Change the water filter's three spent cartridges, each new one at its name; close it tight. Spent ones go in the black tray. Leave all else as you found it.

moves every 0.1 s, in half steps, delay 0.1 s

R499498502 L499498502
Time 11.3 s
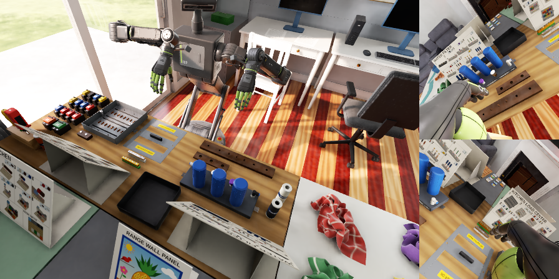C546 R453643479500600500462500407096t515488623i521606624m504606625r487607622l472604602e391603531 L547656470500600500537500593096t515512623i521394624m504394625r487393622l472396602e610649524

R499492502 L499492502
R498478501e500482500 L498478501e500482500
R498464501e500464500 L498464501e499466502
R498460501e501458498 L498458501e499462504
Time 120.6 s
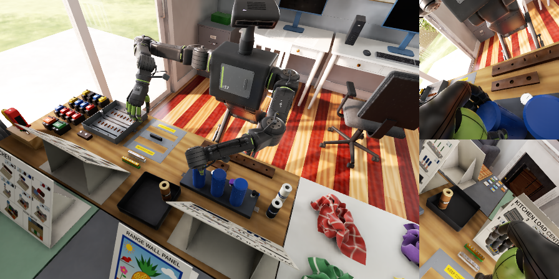C546 R433655436500600500467500406053t515514624i521581626m504581625r488581622l472583609e420618532 L498683386499600500502500400049t525484624i520420626m502421625r488426622l473412610e564630389

Lm503513497r500504499
hold
R499500502
Lt495479496i499513498m502508498r500502500
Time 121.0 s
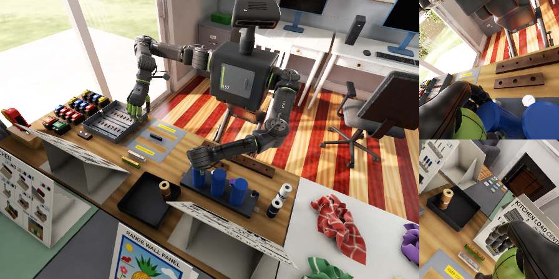C546 R434655436500600500467500406053t515514624i521581626m504581625r488581622l472583609e420618532 L499683386500600500511500401050t520484624i522420626m503419626r487427621l472412610e566631388

L501496502499502502500t499498500i500501500m500501500r500499500l500499500
Lt500502500i500498500m500498500r500498500l500498499
L502496501500502500500t499503500i500496500m500496500r500495500l500496499
L502496501500500500500t497510500i500491500m500491500r500488500l500492497
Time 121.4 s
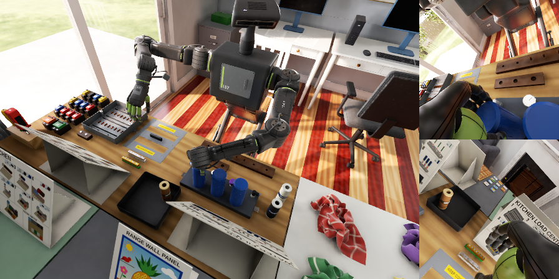C546 R433656436500600500467500406053t515514624i521581626m504581625r488581622l472583609e420618532 L498683386499600500511500401054t522487624i522418626m503418626r487425621l472411609e567631388

Lt495514499i500487499m501488499r500485500l500491497
L504496501500498500500t495511500i500493500m501494500l500495498
Lt497503500i499500500m501499500l500501500
L502488501l500504502
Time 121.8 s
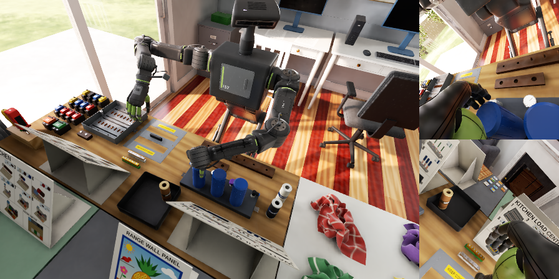C546 R433655436500600500467500406053t515514624i521581626m504581625r488581622l472583609e420618532 L498683386499600500512500401078t516500624i522407625m503408625r487410622l472403606e567631388

L502468501498504499500t499497500
L504446501498510499500
L511430499500518500500
L523428492501526498500e486458505
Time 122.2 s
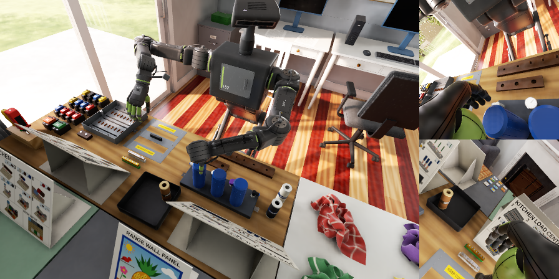C546 R433655436500600500467500406053t515514624i521581626m504581625r488581622l472583609e420618532 L499673386499600500504500400073t515497624i521410625m504409626r487410621l472407608e566626388

L538438483500532500500e496458501
L552458474500536500500e507466498
Re500504500 L563482467500536500500e516474494
L563506465501534498500e516476496
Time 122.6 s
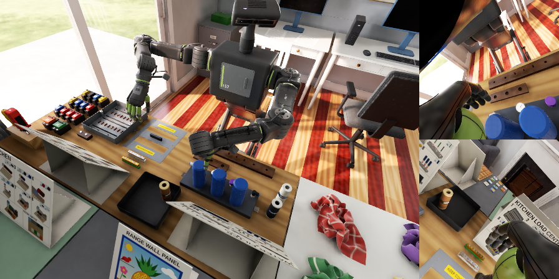C546 R433655436500600500467500406053t515514624i521581626m504581625r488581622l472583609e420617532 L507663381499600500482500402073t515497624i521410626m504409626r487410621l472408608e566619388

L558528470501534498500e514492495
L545544479498534499500e509502496
L528566487498530499500e498516499
L514568493500520500500e489522503
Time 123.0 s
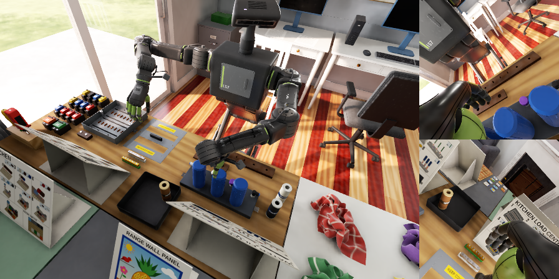C546 R434656436500600500467500406053t515514624i521581626m504581625r488581622l472583609e420618532 L518672375500600499457499410073t515497624i521410626m504409626r487410621l472408608e570617386

Re501500498 L506558500500510500500
L503542503
L502516501
hold
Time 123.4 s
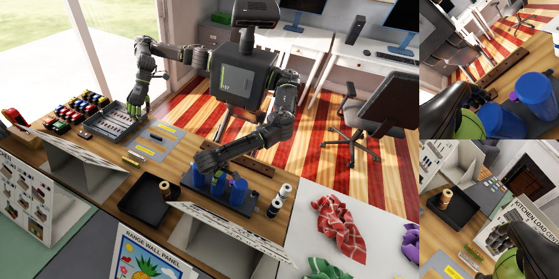C546 R433655436500600500467500406053t515514624i521581626m504581625r488581622l472583609e420618532 L519683375500600500451500413073t515497624i521410626m504409626r487410621l472408608e569621387

hold
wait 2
L502496501
hold
hold
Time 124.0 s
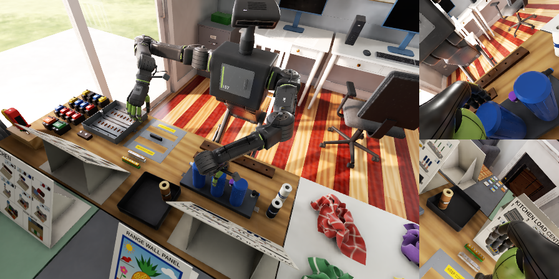C546 R434655436500600500467500406053t515514624i521581626m504581625r488581622l472583609e420618532 L519683375500600499451500413073t515497624i521410626m504409626r487410621l472408608e569621387

hold
Lt500495500i500504500m500505500r500505500l500507501
hold
Lt500495500i500504500m500505500r500505500l500507501
Lt500496500i500504500m500505500r500505500l500505500
Lt500496500i500504500m500505500r500505500l500505500
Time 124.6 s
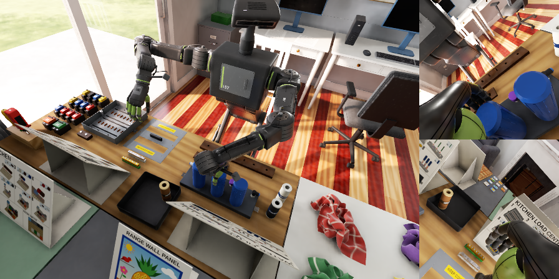C546 R434655436500600500467500406053t515514624i521581626m504581625r488581622l472583609e420618532 L519683375500600499451500413064t515492624i521413625m504414626r487414621l473415609e569621387

Lt500496500i500505500m500505500r500505500l500504500
Lt500496500i500505500m500505500r500505500l500504500
Lt500496500i501500500m500500499r500505500l500505500
Lt500494500i500502500m500502499r500503500l500501500
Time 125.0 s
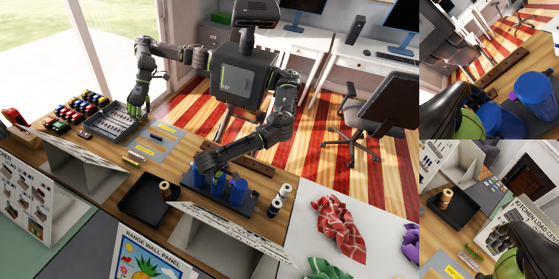C546 R434655436500600500467500406053t515514624i521581626m504581625r488581622l472583609e420618532 L519683375500600500451500413056t515489624i521418626m504418626r487420622l473420609e569621387

Lt501479497i500510499m500506498
Lt502466492i499519497m500511498
Lt503463490i499521497m501512498
L505496503500478500500t503462489i499523496m501515497r500502500l500502500
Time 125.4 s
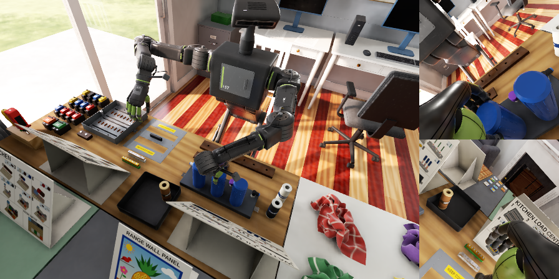C546 R433656436500600500467500406053t515514624i521581626m504581625r488581622l472583609e420618532 L519683374500600499451500413052t516485624i521418625m503418625r487423622l472422609e569621387

L507498506502430501500
L507498506501394502500i499522496r500502500
L504498507501382502500t510462489e609506479
L502498507502380501500r500505499
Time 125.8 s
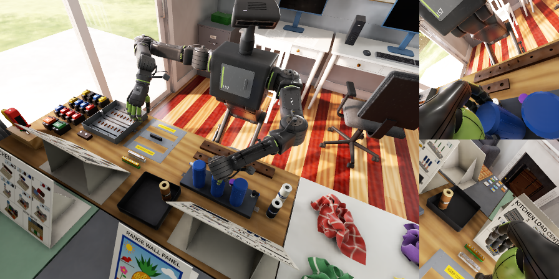C546 R434655436500600500467500406053t515514624i521581626m504581625r488581622l472583609e420618532 L520683375500600499505499400051t510485624i522420625m505418625r487424622l472424609e580623384

L503498505502380501500e619492496
L503498505502384501500
Re499500496 L503498505501394502500e588474511
L503498505501404502500
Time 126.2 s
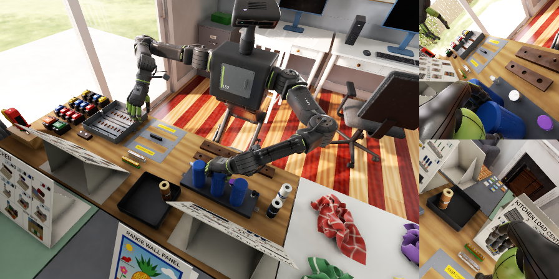C546 R434656436500600500467500406053t515514624i521581626m504581625r488581622l472583609e420618532 L519683375501600500580499440051t515485624i521419625m504419625r487427621l472424609e603621383

L501498504501422502500i499522496r501501500
L501498504499438502500e520450509
L501498502499444502500
L501498502500446500500e489436510
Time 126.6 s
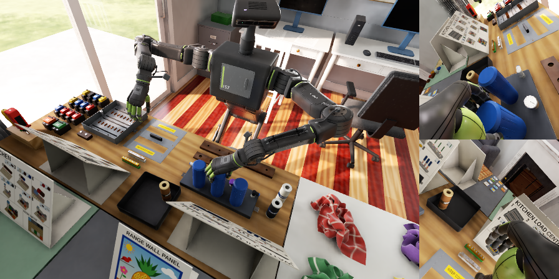C546 R434655436500600500467500406053t515514624i521581626m504581625r488581622l472583609e420618532 L519683376500600500600500491051t516485624i521419625m504418625r488427621l472424609e613612385

L501498504500448500500e485446509
L501498504500450500500e493476504
L501498504500450500500e505514497
L501498502500450500500e506536493
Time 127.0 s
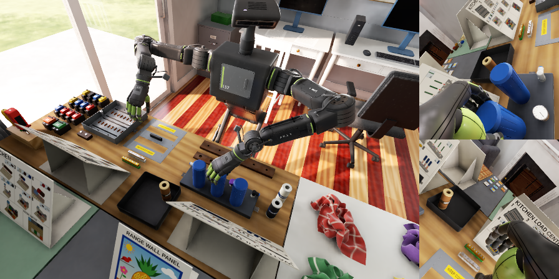C546 R434656436500600500467500406053t515514624i521581626m504581625r488581622l472583609e420618532 L519683376501600501595499530051t516485624i521419625m504418625r488426621l472424609e612602387

L501500502499450502500e500546492
L501500502498434499500e487560488
L500500500498408499500
L500500500500392500500
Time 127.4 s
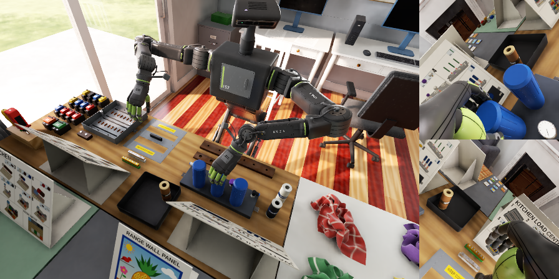C546 R434655436500600500467500406053t515514624i521581626m504581625r488581622l472583609e420618532 L519683376500600501572499570051t517485624i521418625m504418625r488427621l472424609e612612385

L499498498500386500500e399506490
L499500498499382498500e388500495
L501498496499380498500e383504504
L501500496501380498500e394500511
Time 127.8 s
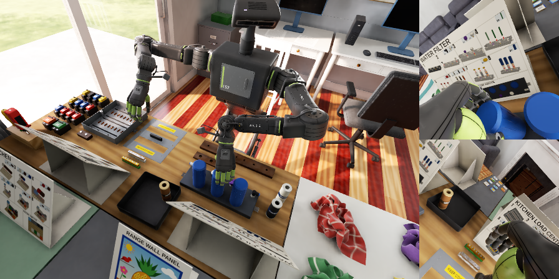C546 R434655436500600500467500406053t515514624i521581626m504581625r488581622l472583609e420618532 L518682376499600501493499600051t517485624i521419625m504419625r488427621l472424609e593615383

L503500497501382498500e397470522
L505498497499382498500t502462489i499523496e406468527
L505498497499382498500e424498523
L505498497501408498500e448504517
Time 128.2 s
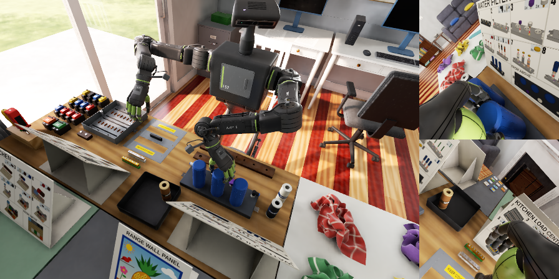C546 R433656436500600500467500406053t515514624i521581626m504581625r488581622l472583609e420618532 L518682375499600500418500557051t517485625i521419625m504419625r488427621l472424609e572611386

L506498500502454499500
L506498500
hold
hold
